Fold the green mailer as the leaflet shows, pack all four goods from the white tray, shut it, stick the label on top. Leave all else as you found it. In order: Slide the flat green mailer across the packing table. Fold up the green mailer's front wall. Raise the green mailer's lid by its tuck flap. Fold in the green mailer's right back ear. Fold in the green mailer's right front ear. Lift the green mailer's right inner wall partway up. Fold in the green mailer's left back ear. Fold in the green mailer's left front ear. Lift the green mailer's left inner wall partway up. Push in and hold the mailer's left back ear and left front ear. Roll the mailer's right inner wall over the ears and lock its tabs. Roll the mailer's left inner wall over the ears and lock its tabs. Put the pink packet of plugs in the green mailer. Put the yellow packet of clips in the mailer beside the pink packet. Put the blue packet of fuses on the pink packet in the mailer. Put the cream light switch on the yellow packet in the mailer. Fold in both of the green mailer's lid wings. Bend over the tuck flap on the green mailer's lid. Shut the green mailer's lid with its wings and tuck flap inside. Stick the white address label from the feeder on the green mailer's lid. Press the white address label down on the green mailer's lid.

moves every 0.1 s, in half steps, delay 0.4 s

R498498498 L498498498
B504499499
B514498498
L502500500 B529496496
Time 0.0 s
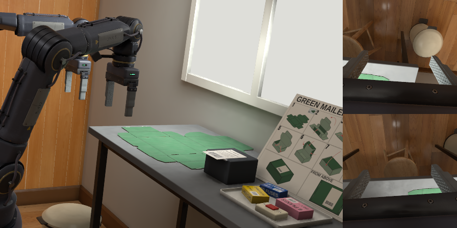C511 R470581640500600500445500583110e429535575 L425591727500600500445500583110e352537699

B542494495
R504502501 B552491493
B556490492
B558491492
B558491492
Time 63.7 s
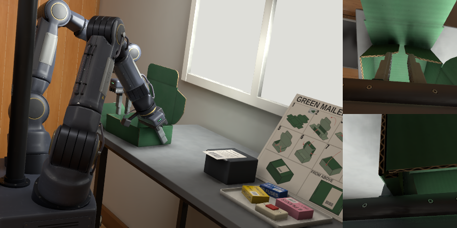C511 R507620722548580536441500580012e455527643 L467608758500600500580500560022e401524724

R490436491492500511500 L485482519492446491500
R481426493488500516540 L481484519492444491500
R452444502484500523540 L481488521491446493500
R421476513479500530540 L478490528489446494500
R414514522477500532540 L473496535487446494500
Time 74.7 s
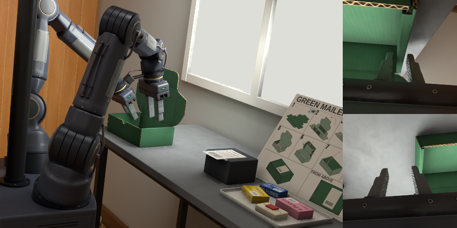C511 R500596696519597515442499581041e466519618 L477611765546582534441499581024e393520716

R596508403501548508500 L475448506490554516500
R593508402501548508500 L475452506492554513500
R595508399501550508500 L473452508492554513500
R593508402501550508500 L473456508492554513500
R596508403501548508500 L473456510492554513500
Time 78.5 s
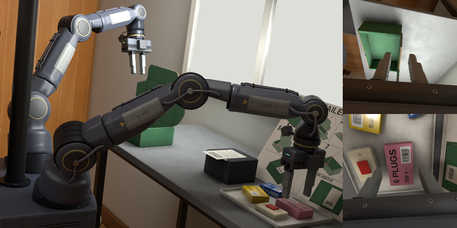C511 R595615594500600500587500550066e517553602 L476573780518594471580503559031e418534736

R498498500500500500497
R498498500500500500497
hold
R498498498500500500497
hold
R498498498500500500497
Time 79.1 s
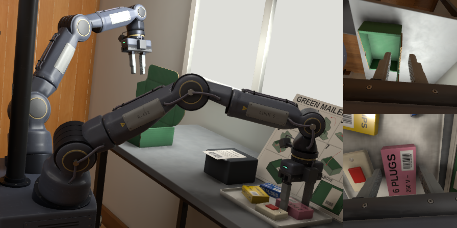C511 R595621594500600500587500550066e517554602 L476573780518594471580503559031e418534736

hold
R498500500500500500497
hold
R498498500500500500497
hold
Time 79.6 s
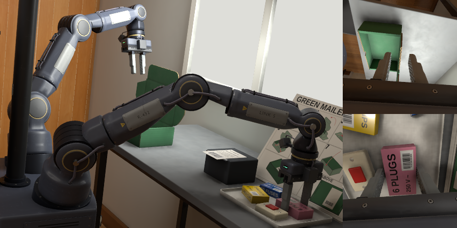C511 R595621594500600500587500550057e517554602 L476573780518594471580503559031e418534736

R498498500500500498497
hold
R498498498500500500497
R498498498500500500497
R498498500500500500497
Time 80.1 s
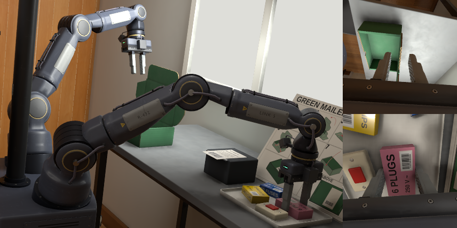C511 R595621594500600500587500550052e517554602 L476573780518594471580503559031e418534736

R498498500500500500497
R498498498500500500497
R498498498500500500497
R498494500500500500497
R498470500500500500497
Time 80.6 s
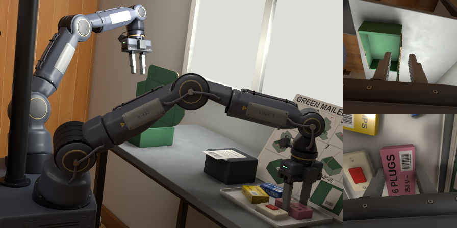C511 R595621594500600500587500550051e517553602 L476573780518594471580503559031e418534736

R498440500502500500497
R494412503502498498497
R486400510500494500497
R462412539500480500497
R436438567500466500497
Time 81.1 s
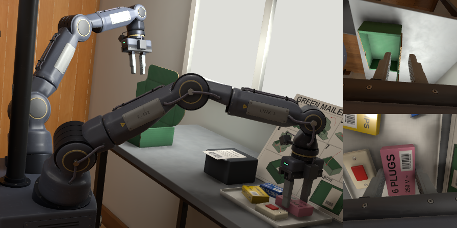C511 R595615594500600500587500550051e517553602 L476573780518594471580503559031e418534736

R415464589500456500497
R410488594500454500497
R408498594500454500497
R408498594500452500497e431452511
R408498594500452500497
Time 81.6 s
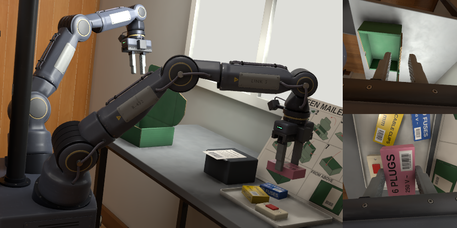C511 R585597605500600500576500565051e509543604 L476573780518594471580503559031e418534736

R410498594500454500497
R408496594500454502497
R408496594500452502497
R412498594500454500497
R408498596500452500497
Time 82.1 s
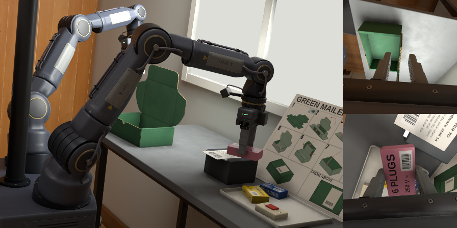C511 R561596631501600500541500591051e488526607 L476573780518594471580503559031e418534736

R408498594500452502500
R410498594500454502497
R412498592500454500500
R408498594502452500497
R412498596502456500497
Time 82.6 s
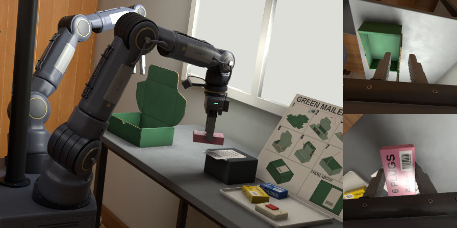C511 R536596657500600500496500600051e477522607 L476573780518594471580503559031e418534736

R415500599500460502500
R420502604500466502500
R428502605500476500497
R435504608502484500497
R439506611502492500497
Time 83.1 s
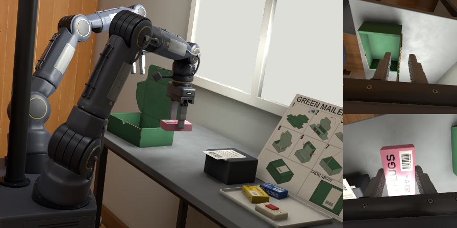C511 R510596686500600500452500588051e473522618 L476573780518594471580503559031e418534736

R444508615502496500497
R445508619502500500497
R448508618500500500497
R449512612500500500497
R457534594502500500497
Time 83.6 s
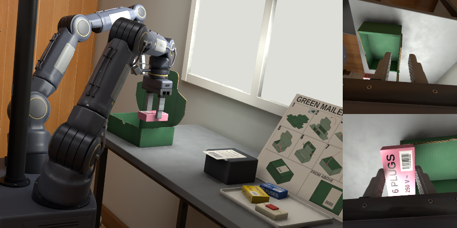C511 R494597714500600500440500580051e471527636 L476573780518594471580503559031e418534736

R468558574502500502497
R482574541
R496578511 L499498496
R502562498
R501546496502500500514
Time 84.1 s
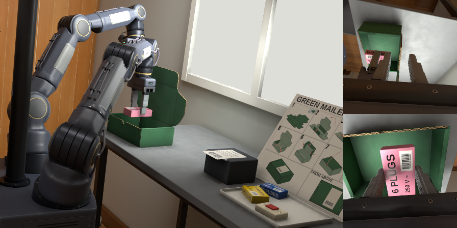C511 R480604743500600499440501580051e465547664 L476573780518594471580503559031e418534736

R500522498
hold
hold
hold
hold
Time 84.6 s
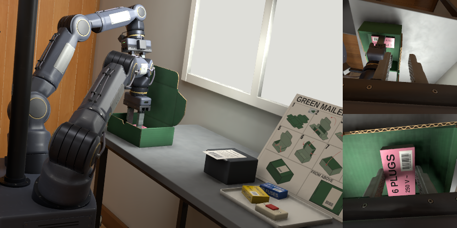C511 R479621747499600500440500580051e465554670 L476573780518594471580503559031e418534736

R499498496
hold
hold
hold
hold
hold
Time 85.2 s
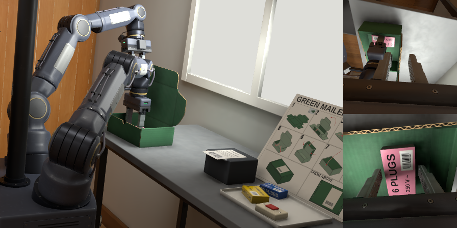C511 R479621747500600500440500580065e465554670 L476573780518594471580503559031e418534736

R501498496
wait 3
R499464496
R501428494
R507404481
R516402461
R531428428
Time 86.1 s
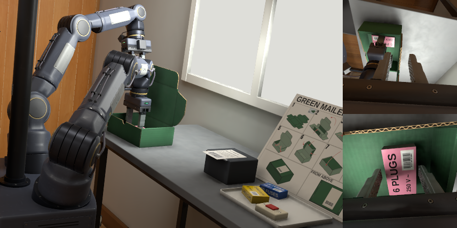C511 R479621746500600500440500580065e466554669 L476573780518594471580503559031e418534736

R542466400
R548484385
R551488380
R551490380
R551490378
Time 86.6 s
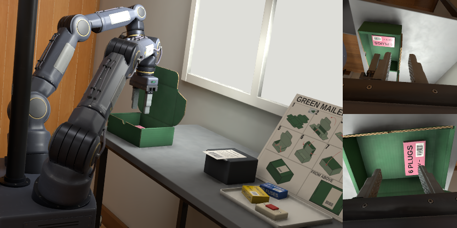C511 R484599735500600500440500580065e467543661 L476573780518594471580503559031e418534736

R553492380500496498500
R558494383500492498500
R569498387498482500500
R576502394498470500500
R581504400500464500500e515496445
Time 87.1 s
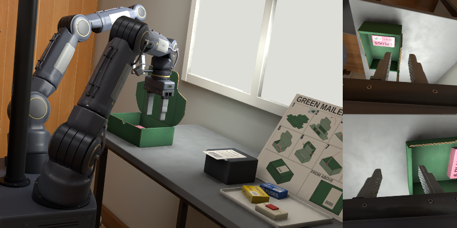C511 R498597704500600501440499580065e472526633 L476573780518594471580503559031e418534736

R583506401500460500500
R583506401500458500500
R583506403500460498500
R585508401500460498500
R583508401498458498500
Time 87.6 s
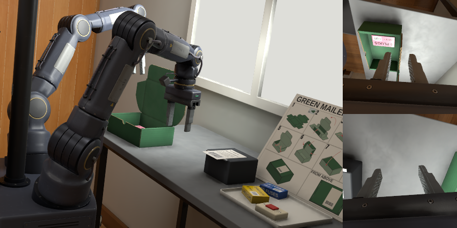C511 R521598672500600501420499560065e477521609 L476573780518594471580503559031e418534736

R585506401498458498500
R585506401500458500500
R583508401500458500500
R581508403500460498500
R578506408500462498500
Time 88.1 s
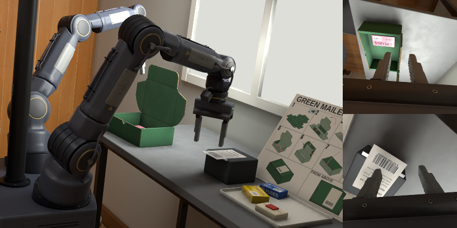C511 R541600648500600500404500529065e481523601 L476573780518594471580503559031e418534736

R575506413500464498500
R559506429500470500500
R546504446500476500500
R525500469500486498500
hold
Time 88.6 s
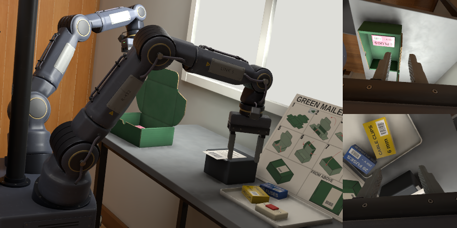C511 R564602622500600500400500493065e490528596 L476573780518594471580503559031e418534736

hold
R498498500
hold
hold
hold
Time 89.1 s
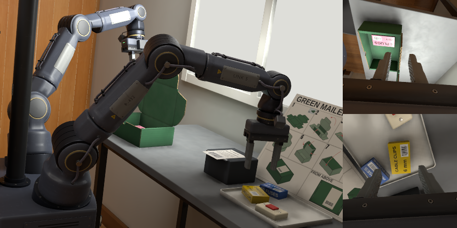C511 R572602613500600500402500478065e497532594 L476573780518594471580503559031e418534736

R498500500
hold
R498498500
R498498500
hold
R498508500
R498530498
R498550498
R496564499
R496566499
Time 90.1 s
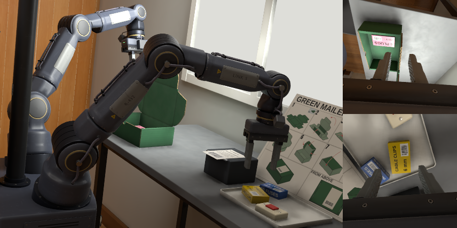C511 R572603613500600500402500479065e496532595 L476573780518594471580503559031e418534736

R495556497
R498538498
R498516498
hold
hold
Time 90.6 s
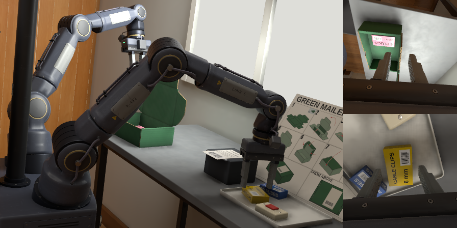C511 R572618613500600500402500479065e499534595 L476573780518594471580503559031e418534736

R498498500500500500497
R500498500500500500497
hold
R498498498500500500497
hold
R498498500500500500497
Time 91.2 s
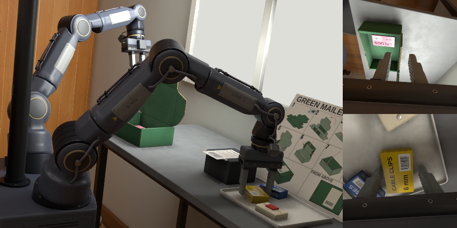C511 R571621613500600500402500479065e500535595 L476573780518594471580503559031e418534736

hold
R498500500500500500497
hold
R500498498500500500497
R500498498
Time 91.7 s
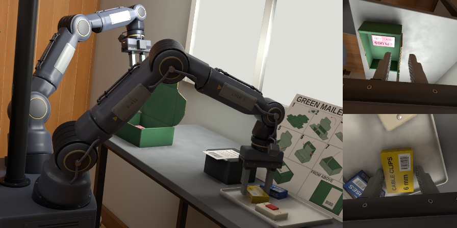C511 R572621613500600500402500479056e500535595 L476573780518594471580503559031e418534736

R498498498500500500497
hold
R498500500500500500497
R500500500500500500497
R500500500500500500497
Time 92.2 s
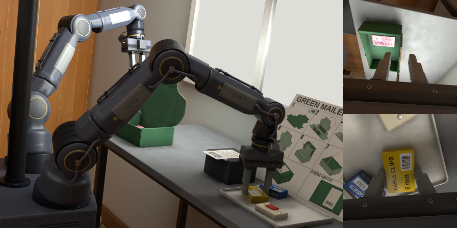C511 R572621613500600500402500479050e500535595 L476573780518594471580503559031e418534736

R498500498500500500497
R498500498500500500497
R498500498500500500497
R498486498500500500497
R498458498500500500497
R496426503500500500497
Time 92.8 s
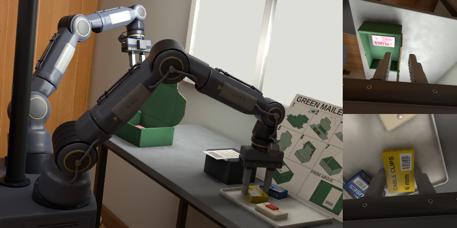C511 R572621613500600500402500479049e500535595 L476573780518594471580503559031e418534736

R493398507500502500497
R476398526500512500497
R447424559500526500497
R423456586500536500497
R415480597500540500497
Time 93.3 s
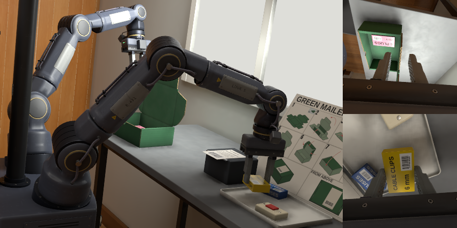C511 R571610613500600500402500479049e498533594 L476573780518594471580503559031e418534736

R411494600500542500497
R409500602500542500497
R411498600500544502497
R411498602502544502497e477488532
R410500604502544500497
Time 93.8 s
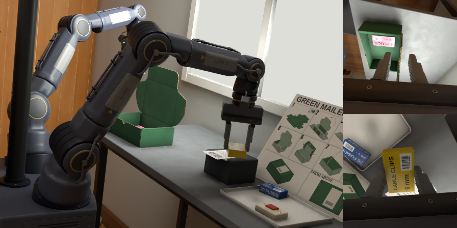C511 R554596633500600500400500507049e487526596 L476573780518594471580503559031e418534736

R407498602500544500497
R409498602500544502497
R409498602500544502497
R414498603500540500497
R418500607502536500497
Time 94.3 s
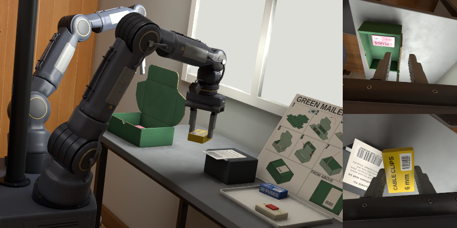C511 R530596661501600500411501546049e479522603 L476573780518594471580503559031e418534736

R429504609502528500497
R436506616502520502497
R443508623500514502497
R451512624500508500497
R460524616502502500497
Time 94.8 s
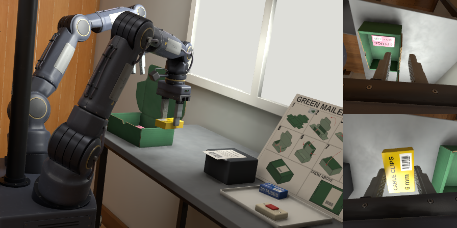C511 R507596690501600500433501575049e475522618 L476573780518594471580503559031e418534736

R466546603502500500497
R478566573502500500497
R490582536502500500497
R499580506502498500497
R503562495502500500497
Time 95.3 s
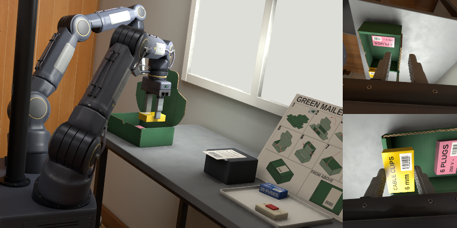C511 R494601723500600499440500580049e472532646 L476573780518594471580503559031e418534736

R501540496502500500514
hold
R499502496
hold
hold
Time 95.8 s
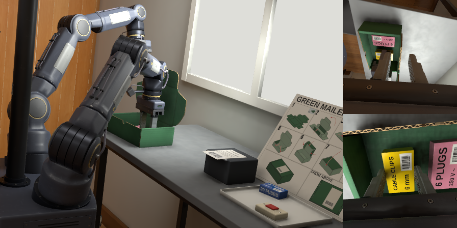C511 R492620730500600500440500580049e472541657 L476573780518594471580503559031e418534736

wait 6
R501498496
hold
hold
hold
R498460498
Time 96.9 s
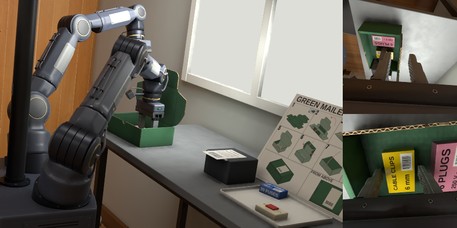C511 R492621730500600500440500580063e472541657 L476573780518594471580503559031e418534736

R499422494
R506398475
R514400449
R526426413
R535464383
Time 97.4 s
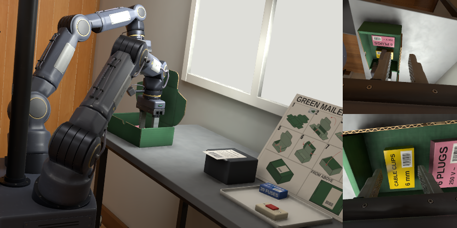C511 R492616730500600500440500580063e472541656 L476573780518594471580503559031e418534736

R542482372
R547486367498506500497
R563494380498520500500
R582500393500532500500
R596504403500542500497
